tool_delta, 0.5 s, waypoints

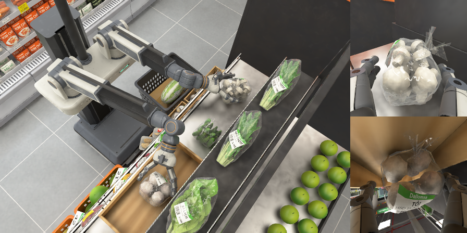R -35 1120 239, -28 49 -82, 89 -18 -41, 126, tips 0 -79 143, 12 77 145, -12 77 145. L 318 1123 704, 94 35 5, 7 -5 -100, 124, tips 0 71 146, 12 -70 147, -12 -70 147. Camera 1196, 3 90 44, 100 -3 0

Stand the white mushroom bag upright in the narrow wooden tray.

R500500510500500500500t500500500i500500500m500500500 L500500510500500500501t500500500i500500500m500500500
